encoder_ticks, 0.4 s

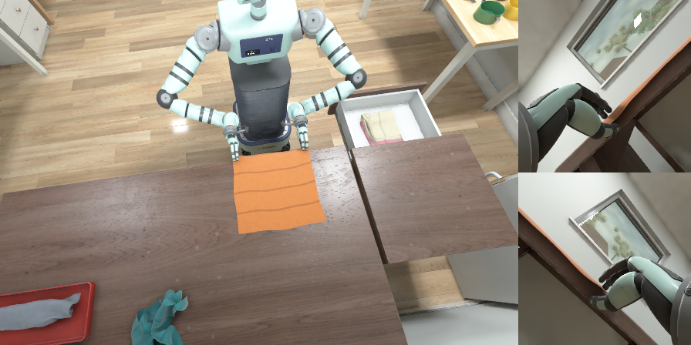R joints 60 61 -77 117 -18 -95 139, 597 -189 797, 87 -1 -49, 49 0 87, 25, tips 13 20 105, 18 60 105, 4 54 106. L joints 71 49 -86 113 -8 -107 143, 600 111 799, 88 -1 -48, -48 1 -88, 20, tips 13 -20 105, 17 -53 106, 4 -51 106. Torso joints 121. Base. Camera 1089 -127 1756, -39 2 -92, 16 99 -4
2730,2738,1175,3382,1843,969,3635,25,13,20,105,18,60,105,4,54,106,2858,2607,1064,3336,1956,835,3678,20,13,-20,105,17,-53,106,4,-51,106,121,0,0,2048

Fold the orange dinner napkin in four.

2731,2739,1181,3385,1843,969,3634,10,13,27,105,18,52,105,4,45,106,2862,2611,1067,3341,1957,836,3670,3,13,-29,105,18,-43,106,4,-43,105,121,0,0,2048
